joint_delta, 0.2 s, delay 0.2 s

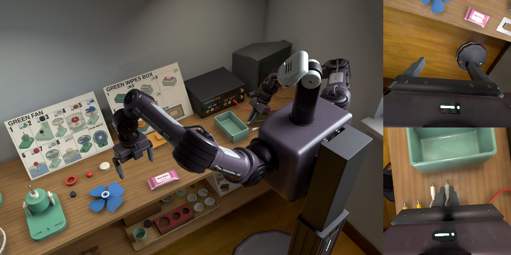R joints 81 64 -103 88 -50 21 38, 511 -273 31, 10 50 -86, 98 -20 0, 10. L joints 7 138 -6 104 -79 47 103, 362 469 354, 0 0 -100, 0 -100 0, 110. Torso joints 693. Base. Camera -415 776 1254, 60 -43 -67, -62 -78 -5

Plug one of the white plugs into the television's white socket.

R524546537507444441638490 L499500501500500500500500 B500500500
